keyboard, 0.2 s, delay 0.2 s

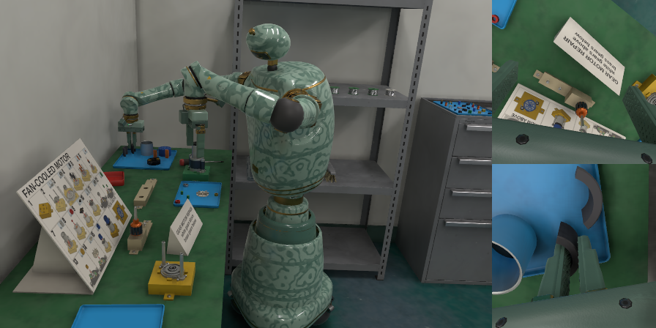R -502 635 1977, 0 100 1, -100 0 -1, 10. L -134 402 1267, 0 100 0, 35 0 -94, 110. Base. Camera 672, 2 33 94, 100 -5 0

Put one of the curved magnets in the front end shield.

R> a1 r10 x3
